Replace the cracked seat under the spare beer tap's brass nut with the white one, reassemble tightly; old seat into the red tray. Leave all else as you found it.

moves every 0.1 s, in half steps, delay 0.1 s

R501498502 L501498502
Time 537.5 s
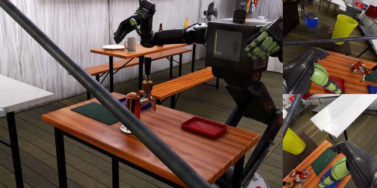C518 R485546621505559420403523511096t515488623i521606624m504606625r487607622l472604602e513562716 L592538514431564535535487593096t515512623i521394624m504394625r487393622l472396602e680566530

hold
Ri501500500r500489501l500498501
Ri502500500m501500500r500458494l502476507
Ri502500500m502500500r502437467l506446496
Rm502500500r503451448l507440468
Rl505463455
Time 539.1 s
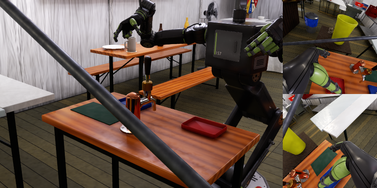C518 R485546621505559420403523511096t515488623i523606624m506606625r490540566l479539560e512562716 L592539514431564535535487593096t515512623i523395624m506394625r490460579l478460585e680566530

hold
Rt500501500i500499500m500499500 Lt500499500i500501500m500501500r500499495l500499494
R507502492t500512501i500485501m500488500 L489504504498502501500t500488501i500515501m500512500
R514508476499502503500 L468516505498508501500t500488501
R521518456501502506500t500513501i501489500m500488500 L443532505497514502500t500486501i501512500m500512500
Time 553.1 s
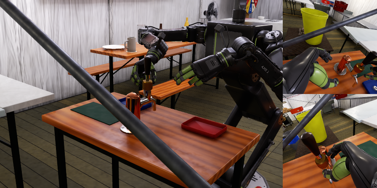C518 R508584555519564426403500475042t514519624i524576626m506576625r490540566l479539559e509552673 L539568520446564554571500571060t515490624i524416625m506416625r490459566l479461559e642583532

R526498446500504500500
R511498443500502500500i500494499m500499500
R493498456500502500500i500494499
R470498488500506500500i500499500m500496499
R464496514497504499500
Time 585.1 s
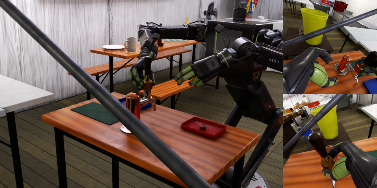C518 R507584549536564432411500454034t516522625i524570626m506571625r490543556l478542551e510547670 L539568519446564554571500571050t515486625i524421625m506421626r490460566l479461559e655562525

hold
hold
R481498507500502500500t501519495i499492497m499491497
R466498506t500509499i500496499m500496499
R474498487t500501500i500501500m500501500
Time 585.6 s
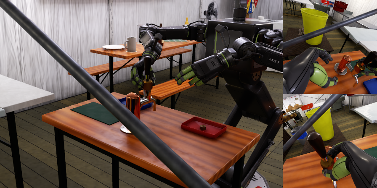C518 R506584549531564430408500460034t516519625i524568625m506568624r490543556l478542551e510549670 L540568519446564554571500571050t515486625i524421625m506421626r490460566l479461559e655562525

R493498465t499502500i500506501m500506501
R517500462t500504499i500508501m500508501
R534500478i500508500r500499502l500499501
R538496510t500504499i500504500m500503500r500498506l501498505
R528494537r500499504l500499503e489498529
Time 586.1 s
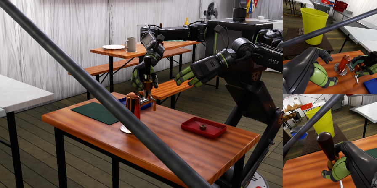C518 R509585543529565429408500462044t516516624i524577626m506575625r490543557l478541552e512549663 L539569519446564554571500571050t515486625i524421625m506421626r490460566l479461559e654562525

R508496553r500497505l501499505e488496546
R483498558r500498504l501499504e486496552
R468498549i499496499m499491498
R463496528i498493499m500491498r500500502l500500502
R465496495i499494499m500498500l500500501
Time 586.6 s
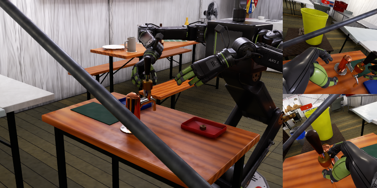C518 R507585554530564429408500461044t515518624i524578626m506576625r490539564l479539558e509549674 L539568519446564554571500571050t515486625i524421625m506421626r490460566l479461559e655563525

R477498467i500499500m500501500r500501501
R499498450r500501501
R517498446i500501500m500501500
R532500456t503509500
R536500479t503511500
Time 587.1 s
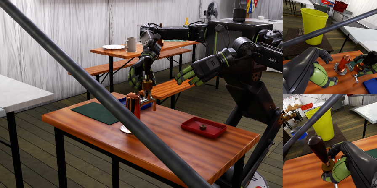C518 R506584544530564430408500461050t514511624i524576625m506576625r490540566l479539559e511548666 L539568519446564554571500571050t515486625i524421625m506421626r490460566l479461559e654563525

R537496511t502507500
R534496536t500501500r500499501
R513496550t499498500r500499501
R486498556
R468498549m499491498e490490543
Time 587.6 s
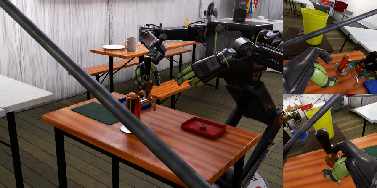C518 R510584549529564429408500461049t515518624i524581625m507584626r490540566l479539559e510549669 L539568519446564554571500571050t515486625i524421625m506421626r490460566l479461559e655563525

R462498531i499493500m499490498
R464496498i499493500m500497500
R477500467i500498500m500501500
R499498450i500501500m500502501
R517498446
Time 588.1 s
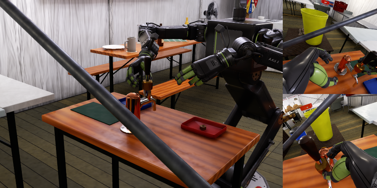C518 R503584550530564429408500461049t512511624i523575625m506576625r490540566l479539559e509547672 L539568520446564554571500571050t515486625i524421625m506421626r490460566l479461559e655562525

R531500457t504510500
R538500478t503512500
R537498511t502508500
R536496535t500501500
R513496550t500498500
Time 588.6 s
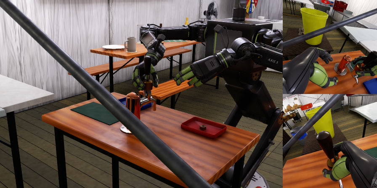C518 R510585545530564429408500461041t516520624i524576625m506576626r490540566l479539559e511548665 L539568519446564554571500571050t515486625i524421625m506421626r490460566l479461559e654562525

R486498556t499497500
R468498549m500491498
R462498531i499493499m500491497
R465496499i499494499m500497499e503490494
R477498467i500498500m500501500e509486467
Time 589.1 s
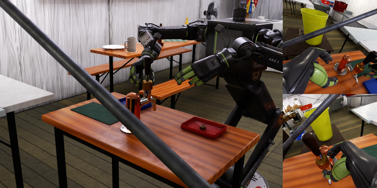C518 R504584555530564429408500461043t515517624i524576625m506575624r490540566l479539559e509548675 L539568520446564554571500571050t515486625i524421625m506421626r490460566l479461559e655562525

R498500448i500501500 Le497498499
R517500446500500500500
R531500457t503510500i500501500
R536500479t503512500
R537498511
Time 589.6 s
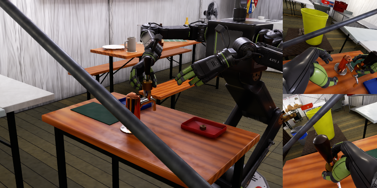C518 R506585543530564430408500461048t514513624i523576625m506576625r490540566l479539559e512547664 L539568519446564554571500571050t515486625i524421625m506421626r490460566l479461559e655562525

R537496536t500501500
R516496551t500498500
R486498556
R468498549m499491498
R463496535i499493500m499490498
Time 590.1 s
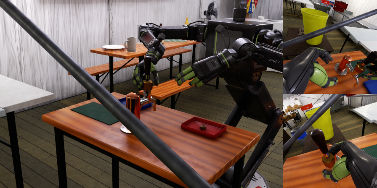C518 R509585552530564429408500461049t515518624i524582625m507581626r490540566l479539559e509548672 L539568519446564554571500571050t515486625i524421625m506421626r490460566l479461559e655562525

R475496517i499493500m500497500
R490498503i500498500m500500501
Ri500501500m500502501
Rm500501500
R500498504
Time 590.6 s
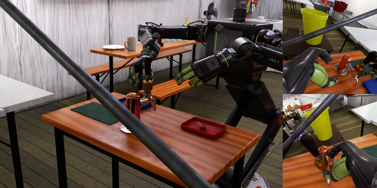C518 R504585555530564429408500461043t515518624i523576625m506576625r490540566l479539559e509547676 L539568519446564554571500571050t515486625i524421625m506421626r490460566l479461559e655562525

hold
R494498494500498500500
R485498474500494500500
R490498455500490500500
R510498446500490500500
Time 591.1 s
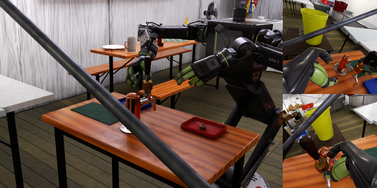C518 R502585551532564430409500458046t514515624i523576625m506576625r490540566l479539559e509547673 L539568519446564554571500571050t515486625i524421625m506421626r490460566l479461559e655562525

R529498451498492501500
R538500466499492503500t503512500
R537500497500492500500t502511500
R533496529500490500500t501504500
R520496546498490501500t500499500e489490537
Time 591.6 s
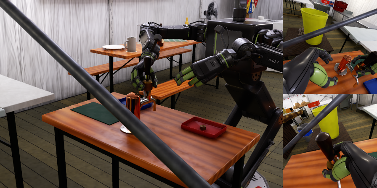C518 R509585544538564434413500450041t515520624i523576625m506576625r490540566l479539559e511546665 L539568519446564554571500571050t515486625i524421625m506421626r490460566l479461559e655562525

R488496555498492501500e488482551
R466498550502490499500e492482537
R456498535502490499500i500495500m499491498e496486521
R459498505500490500500i499492499m499493498e503490494
R471496473498490501500i500496500m500499500
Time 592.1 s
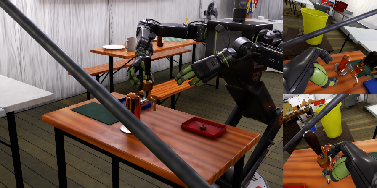C518 R504585554544565437418500443044t515518624i524577626m506576625r490540566l479539559e509542675 L539568519446564554571500571050t515486625i524421625m506421626r490460566l479461559e655562525

R496498454500490500500i500499500
R523498448500490500500i500501500
R542500457500492500500
R549502474500492500500t504512500i500501500m500501500
R540500505500492500500t503511500
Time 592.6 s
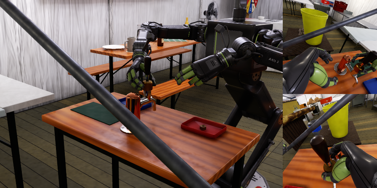C518 R508584544550564442424500435047t514513624i524576625m506576625r490540566l479539559e512545664 L539568519446564554571500571050t515486625i524421625m506421626r490460566l479461559e655562525

R525498536498490501500t501504500
R509496548498490501500t500499500
R477496552500490500500t499497500
R456498539500490500500m499494499
R446498522500492500500m499490498
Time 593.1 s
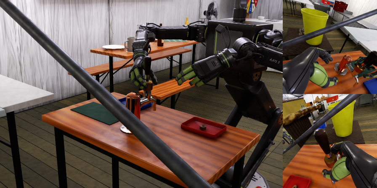C518 R508584551555564446430500428050t515518624i525582626m507584626r490540566l479539559e510548671 L540568519446564554571500571050t515486625i524421625m506421626r490460566l479461559e655562525

R458498499500494500500i499493499m500492498
R481496472500496500500m500499500
R507498457i500499500m500501501
R531498454i500501501m500502501
R549500465t503506500
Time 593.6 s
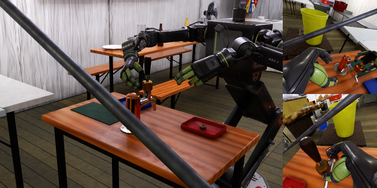C518 R502584547557564449433500426051t512509624i524575625m506575625r490540566l479539559e511554665 L539568520446564554571500571050t515486625i524421625m506421626r490460566l479461559e655562525

R553502481t504513500
R538500510t503511500e492476518
R522496538t500503500
R507496549t499499500
R476496551
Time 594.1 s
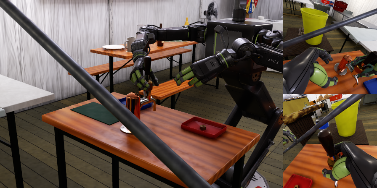C518 R512585548557564449433500426042t516519624i524576626m506578626r490540566l479539559e511549666 L539568519446564554571500571050t515486625i524421625m506421626r490460566l479461559e655562525

R453498539
R444498523t500499500i499495499m499489497
R458498499i499493499m500492498
R481498472m500499499
R509498456i500499500m500501501
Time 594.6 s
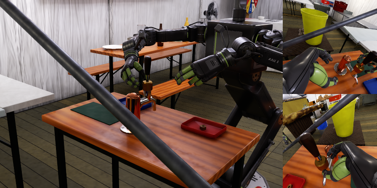C518 R501584552557564449433500426042t515518624i524576625m506574625r490540566l479539559e510553670 L539568520446564554571500571050t515486625i524421625m506421626r490460566l479461559e655562525

R531498454i500501500m500502501
R549500465t502506500
R552500482t503512500
R538498510t503511500
R522496538t501503500e486482536
